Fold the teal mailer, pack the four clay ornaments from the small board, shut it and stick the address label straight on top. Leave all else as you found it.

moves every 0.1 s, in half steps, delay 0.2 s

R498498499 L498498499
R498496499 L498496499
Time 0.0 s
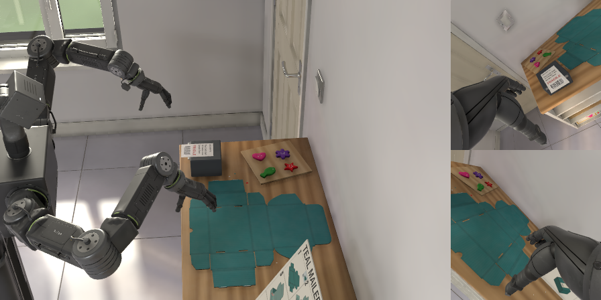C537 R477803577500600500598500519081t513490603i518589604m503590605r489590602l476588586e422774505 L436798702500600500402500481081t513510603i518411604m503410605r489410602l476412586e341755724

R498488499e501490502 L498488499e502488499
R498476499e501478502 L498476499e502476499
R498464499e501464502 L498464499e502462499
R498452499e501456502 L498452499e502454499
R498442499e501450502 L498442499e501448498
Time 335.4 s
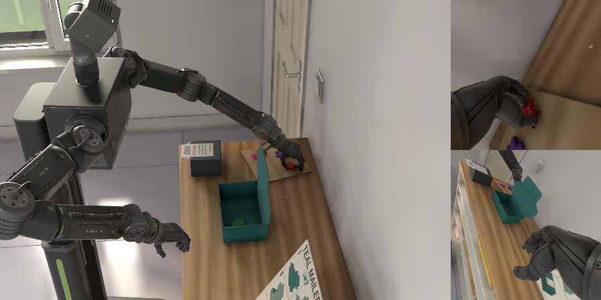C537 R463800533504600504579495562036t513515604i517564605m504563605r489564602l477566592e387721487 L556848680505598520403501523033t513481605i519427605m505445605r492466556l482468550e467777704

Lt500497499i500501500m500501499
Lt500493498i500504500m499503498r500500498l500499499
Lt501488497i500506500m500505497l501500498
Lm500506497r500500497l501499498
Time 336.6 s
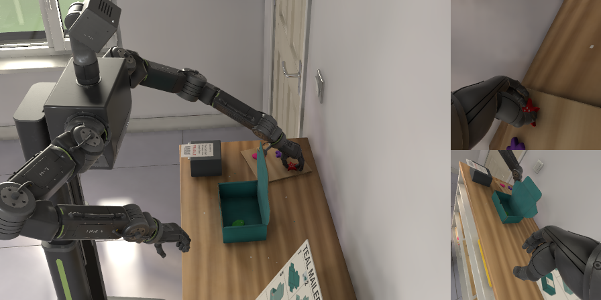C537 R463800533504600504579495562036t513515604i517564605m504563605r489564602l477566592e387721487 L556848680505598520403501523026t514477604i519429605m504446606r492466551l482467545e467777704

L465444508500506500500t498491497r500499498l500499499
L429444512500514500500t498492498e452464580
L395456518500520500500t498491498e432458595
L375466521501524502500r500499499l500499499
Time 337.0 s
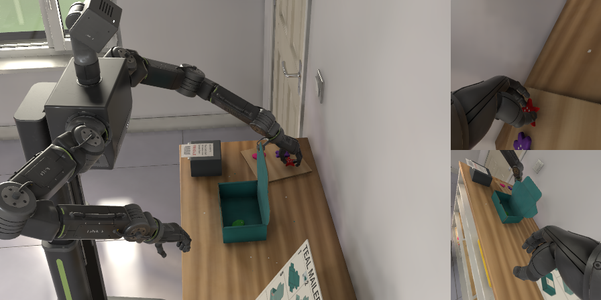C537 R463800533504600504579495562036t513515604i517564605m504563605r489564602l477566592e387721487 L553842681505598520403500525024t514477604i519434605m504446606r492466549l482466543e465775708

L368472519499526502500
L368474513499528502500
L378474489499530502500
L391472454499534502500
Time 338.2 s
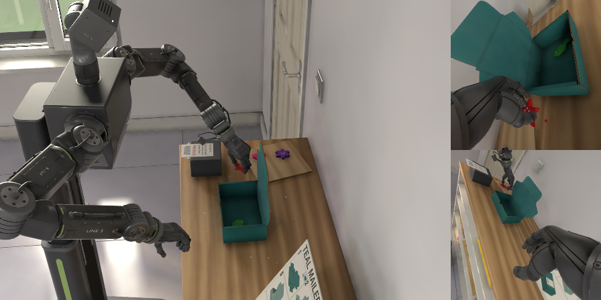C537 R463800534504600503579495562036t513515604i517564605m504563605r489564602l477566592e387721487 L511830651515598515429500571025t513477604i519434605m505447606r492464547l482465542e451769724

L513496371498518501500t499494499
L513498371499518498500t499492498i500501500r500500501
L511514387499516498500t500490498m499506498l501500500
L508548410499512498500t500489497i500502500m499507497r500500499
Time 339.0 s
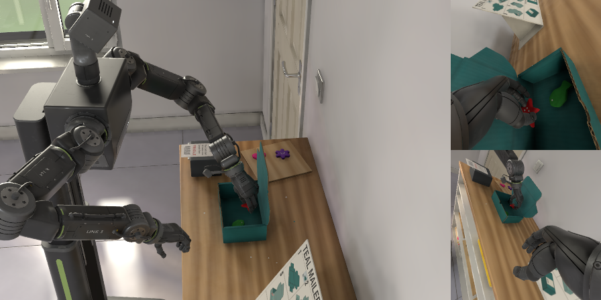C537 R463800533504600504579495562036t513515604i517564605m504563605r489564602l477566592e387721487 L515840615516598513442499582025t512477604i519434605m505446606r492464548l482465543e466783697

L497546505
L497524505
hold
hold
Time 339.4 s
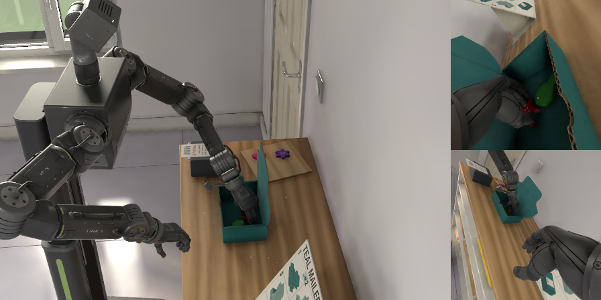C537 R463800533504600504579495562036t513515604i517564605m504563605r489564602l477566592e387721487 L515850615517598512443500582025t513477604i519434605m506447605r492464547l481465543e464786695

Lt500492498m499507497
Lt500497499m500502499
Lt500501500m500499500
Lt500502500i500498500m500499500
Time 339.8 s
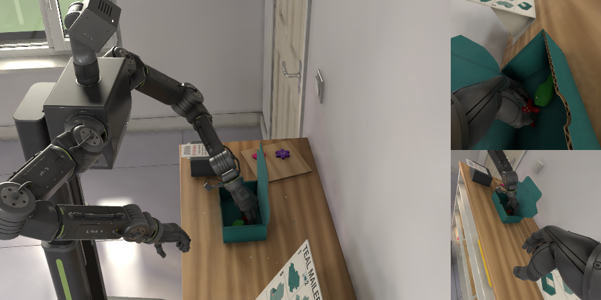C537 R463800533504600504579495562036t513515604i517564605m504563605r489564602l477566592e387721487 L515850615517598511443501582025t513478604i519434605m505446605r492464547l481465543e464787695

Lt500502500i500497500m500498500
L499502502t500502500i500496500m500498500
Lt500507500i500492500m500493500r500501501l500500501
Lt500512500i501485500m500485500
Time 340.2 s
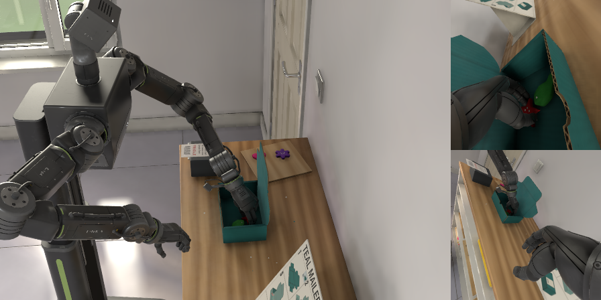C537 R463800533504600504579495562036t513515604i517564605m504563605r489564602l477566592e387721487 L515850615517598511443501582029t513480604i519434605m506444606r492464547l481465543e464787695

Lt500516500i501478499m500481500r500502503l500501502
Li502479498r500502504l501502505
L499502502i502485497r500501506
Lt500505500i501500500l500500503
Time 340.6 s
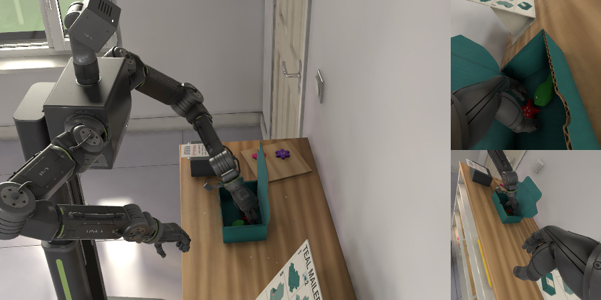C537 R463800533504600504579495562036t513515604i517564605m504563605r489564602l477566592e387721487 L515850615517598512443500582062t513494605i520413604m506426606r492466550l481466546e464787695

Li500509502l500500501
Lt500503500i499511502r500500502l500500501
L499494502i499505501
L499470502t501500500i500507501
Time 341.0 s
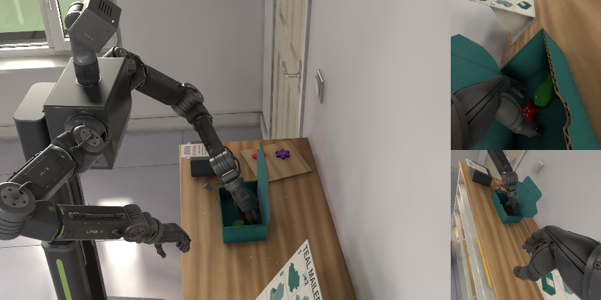C537 R463800533504600504579495562036t513515604i517564605m504563605r489564602l477566592e387721487 L515850615517598512442500582067t512498605i520415605m506424606r492466555l482467549e464787695

L499440504t500499500i500507501l501500501
L498410509i500505500
L495398520500498500500t500499500i500499500m500501500
L490416553500496500500t500493500i500501500m499503499r500500499l500500499
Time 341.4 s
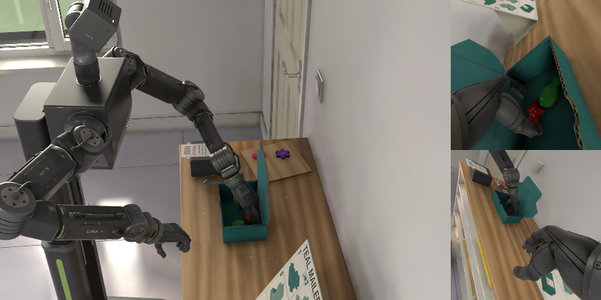C537 R463800533504600504579495562036t513515604i517564605m504563605r489564602l477566592e387721487 L515842616517598512442500582063t513498605i520423606m506424606r492466556l482467550e465784697

L486446587500492500500t500499500i500499500m499500500l500501500
L483476613500490500500t500495500i500504500m500502500l500500499
L480494624501488502500t500503500i500501500m500498500l500500501e449456590
L481500628501488502500e444450587
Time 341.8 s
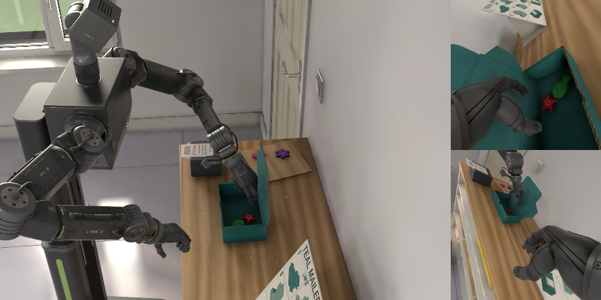C537 R463800533504600504579495562036t513515604i517564605m504563605r489564602l477566592e387721487 L514831625517598512440501580059t513495605i520422606m505425605r492466555l482467550e464779705

L483504628501486502500r500500501e440448582
L485504627500484500500e438448572
L488504626500482500500
L499504625500484500500
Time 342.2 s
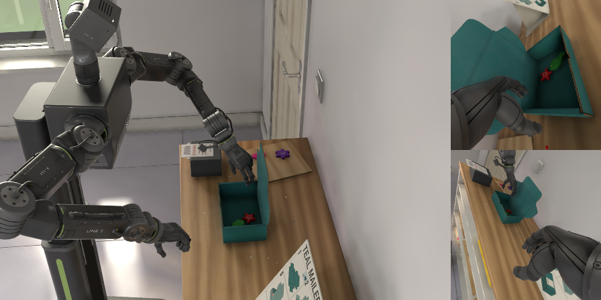C537 R463800533504600504579495562036t513515604i517564605m504563605r489564602l477566592e387721487 L510831650516598514433500574061t513497605i520424606m505423605r492466556l482467550e451768724

L515504623502484499500
L536502619502486499500
L551502612500488500500
L561502609500490500500
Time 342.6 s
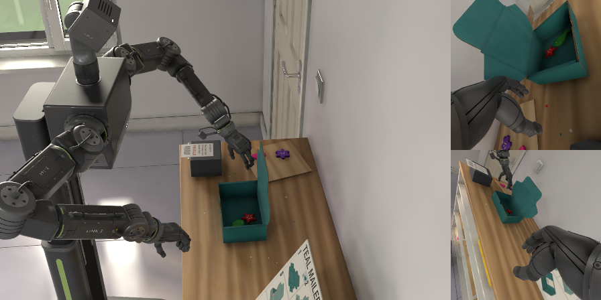C537 R463800534504600504579495562036t513515604i517564605m504563605r489564602l477566592e387721487 L512832672514598515426500567061t513497605i520424606m505423605r492466556l482467550e443760732

L564502606500490500500
L560500601502490499500
L553498591502490499500
L536498560
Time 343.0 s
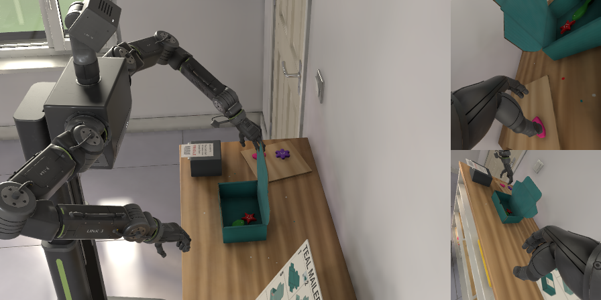C537 R463800534504600504579495562036t513515604i517564605m504563605r489564602l477566592e387721487 L523832690513598516422500563061t513497605i520424606m505423605r492466556l482467550e443756733

hold
hold
L498498501
hold
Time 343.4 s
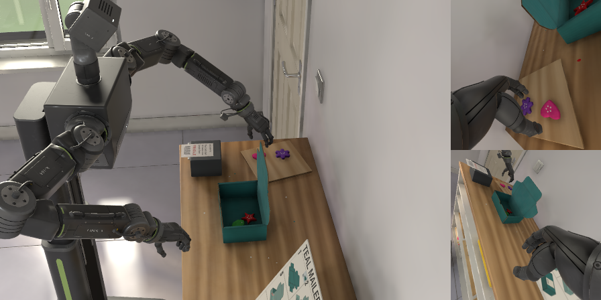C537 R463800534504600503579495562036t513515604i517564605m504563605r489564602l477566592e387721487 L528832698512598517420500561061t513497605i520424606m505423605r492466556l482467550e444756733

L496504501t500501500
L495526497
L494552495
L494566495
L494568495
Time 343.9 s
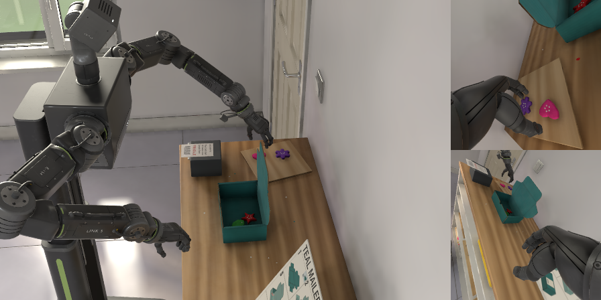C537 R463800534504600503579495562036t513515604i517564605m504563605r489564602l477566592e387721487 L527836698512598517420500560062t512498605i520424606m505423605r492466556l482467550e445757732

L495558497
L496548499
L498528501
L498514501
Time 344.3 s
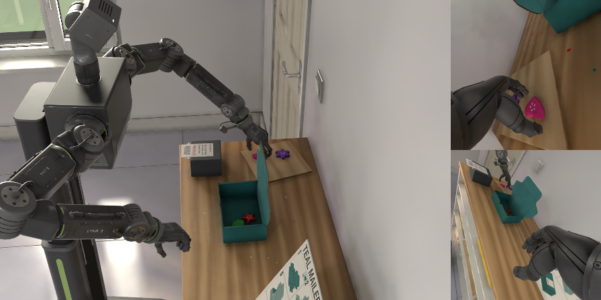C537 R463800534504600503579495562036t513515604i517564605m504563605r489564602l477566592e387721487 L527846697512598517420500561062t512498605i520424606m505423605r492466556l482467550e446762730

hold
hold
hold
Lt500498500i501501500m500503500
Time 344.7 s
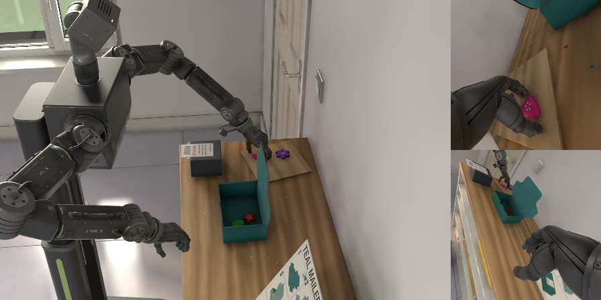C537 R463800533504600504579495562036t513515604i517564605m504563605r489564602l477566592e387721487 L527848697513598516420501561062t512498605i519424606m505423605r492466556l482467550e447764729

Lt500496500i501503500m500505500
Li501504500m500505500
Lt500496500m500505500
Lt500496500i501504500m500505500
Lt500496500i500505500m500505500
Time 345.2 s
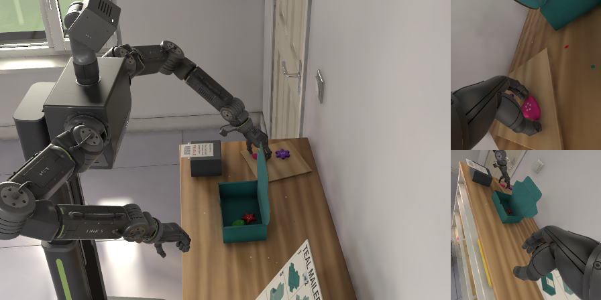C537 R463800533504600504579495562036t513515604i517564605m504563605r489564602l477566592e387721487 L527848697513598516420501561055t513494605i519425605m505429605r492466556l482467550e447764729

Lt500496500m500505500
Lt500496500i500505500m500505500
Lt500496500i501505500m500505500
Lt500496500m500505500
